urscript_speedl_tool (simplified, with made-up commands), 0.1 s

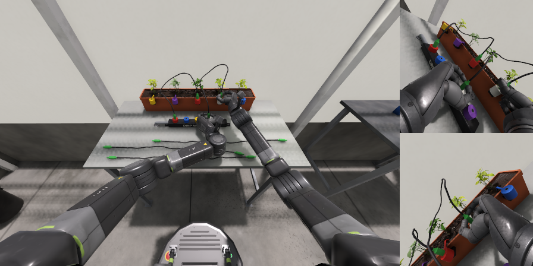R 104 404 631, -74 12 66, 67 1 75, 5, tips 20 33 105, 19 60 107, 7 45 62, -10 44 56, -22 42 51. L 51 465 539, 38 22 90, 92 0 -39, 4, tips 23 -35 105, 18 -63 108, 6 -45 63, -10 -43 56, -22 -42 50. Base. Head 0 45. Camera 532, 0 75 66, 100 0 0

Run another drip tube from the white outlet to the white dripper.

right: speedl(in_tool([0.034, -0.003, 0.004, 0.00, 0.00, 0.00]), a=5)
right: rq_move(238)
right: set_thumb([0.000, 0.000, 0.000])
right: set_index([0.000, 0.000, 0.000])
right: set_middle([0.000, 0.000, 0.000])
right: set_ring([0.000, 0.000, 0.000])
right: set_little([0.000, 0.000, 0.000])
left: speedl(in_tool([0.038, 0.001, -0.009, 0.00, 0.00, 0.00]), a=5)
left: rq_move(245)
left: set_thumb([0.000, 0.000, 0.000])
left: set_index([0.000, 0.000, 0.000])
left: set_middle([0.000, 0.000, 0.000])
left: set_ring([0.000, 0.000, 0.000])
left: set_little([0.000, 0.000, 0.000])
set_base([0.000, 0.000, 0.00])
set_head([0.00, 0.00])
